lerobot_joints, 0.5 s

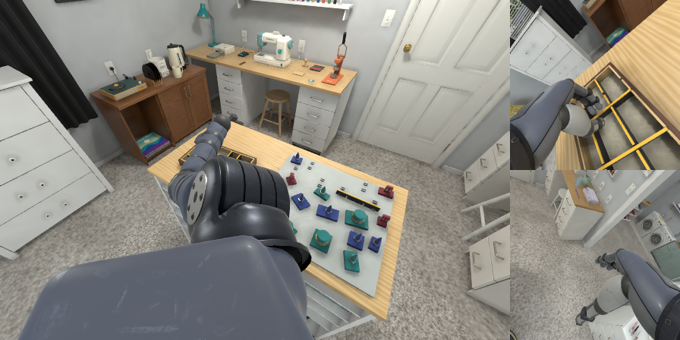R joints 103 39 -74 116 -107 98 -106, 496 -113 1293, 0 0 -100, 100 0 0, 96, tips 15 -12 123, 21 106 124, 4 106 125, -13 107 122, -28 104 102. L joints -31 39 70 68 6 -81 71, -9 820 922, -4 -1 -100, 72 -70 -2, 13, tips 15 -32 125, 24 -61 125, 6 -60 126, -9 -41 61, -21 -40 55. Torso joints 829. Base. Head 79 46. Camera 65 80 1541, 13 68 -72, 98 -19 0
{"right_j1.pos": 103.0, "right_j2.pos": 39.1, "right_j3.pos": -74.4, "right_j4.pos": 116.5, "right_j5.pos": -106.6, "right_j6.pos": 98.0, "right_j7.pos": -106.4, "right_grip.pos": 100, "right_thumb_x.pos": 14.9, "right_thumb_y.pos": -12.1, "right_thumb_z.pos": 123.1, "right_index_x.pos": 21.1, "right_index_y.pos": 105.7, "right_index_z.pos": 124.2, "right_middle_x.pos": 3.9, "right_middle_y.pos": 106.3, "right_middle_z.pos": 125.3, "right_ring_x.pos": -12.5, "right_ring_y.pos": 106.7, "right_ring_z.pos": 121.6, "right_little_x.pos": -28.1, "right_little_y.pos": 104.4, "right_little_z.pos": 102.2, "left_j1.pos": -31.0, "left_j2.pos": 38.9, "left_j3.pos": 69.8, "left_j4.pos": 67.6, "left_j5.pos": 5.6, "left_j6.pos": -80.9, "left_j7.pos": 70.9, "left_grip.pos": 14, "left_thumb_x.pos": 15.0, "left_thumb_y.pos": -32.5, "left_thumb_z.pos": 125.0, "left_index_x.pos": 24.1, "left_index_y.pos": -61.2, "left_index_z.pos": 125.2, "left_middle_x.pos": 5.9, "left_middle_y.pos": -60.2, "left_middle_z.pos": 126.1, "left_ring_x.pos": -9.5, "left_ring_y.pos": -41.4, "left_ring_z.pos": 60.7, "left_little_x.pos": -21.3, "left_little_y.pos": -40.3, "left_little_z.pos": 54.6, "t1.pos": 828.5, "forward.pos": 0.0, "left.pos": 0.0, "turn_left.pos": 0.0, "pan.pos": 79.2, "tilt.pos": 46.1}

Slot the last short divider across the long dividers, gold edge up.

{"right_j1.pos": 103.0, "right_j2.pos": 39.1, "right_j3.pos": -74.4, "right_j4.pos": 116.4, "right_j5.pos": -106.6, "right_j6.pos": 98.0, "right_j7.pos": -106.4, "right_grip.pos": 100, "right_thumb_x.pos": 14.9, "right_thumb_y.pos": -12.0, "right_thumb_z.pos": 123.1, "right_index_x.pos": 21.1, "right_index_y.pos": 105.6, "right_index_z.pos": 124.3, "right_middle_x.pos": 3.9, "right_middle_y.pos": 106.3, "right_middle_z.pos": 125.3, "right_ring_x.pos": -12.6, "right_ring_y.pos": 106.7, "right_ring_z.pos": 121.6, "right_little_x.pos": -28.2, "right_little_y.pos": 104.3, "right_little_z.pos": 102.2, "left_j1.pos": -34.2, "left_j2.pos": 32.4, "left_j3.pos": 63.2, "left_j4.pos": 94.5, "left_j5.pos": 11.0, "left_j6.pos": -85.7, "left_j7.pos": 62.7, "left_grip.pos": 15, "left_thumb_x.pos": 15.1, "left_thumb_y.pos": -31.8, "left_thumb_z.pos": 124.2, "left_index_x.pos": 24.1, "left_index_y.pos": -60.8, "left_index_z.pos": 125.2, "left_middle_x.pos": 5.9, "left_middle_y.pos": -61.1, "left_middle_z.pos": 125.2, "left_ring_x.pos": -9.6, "left_ring_y.pos": -41.5, "left_ring_z.pos": 63.6, "left_little_x.pos": -21.3, "left_little_y.pos": -40.3, "left_little_z.pos": 57.6, "t1.pos": 828.4, "forward.pos": 0.0, "left.pos": 0.0, "turn_left.pos": 0.0, "pan.pos": 79.1, "tilt.pos": 46.2}
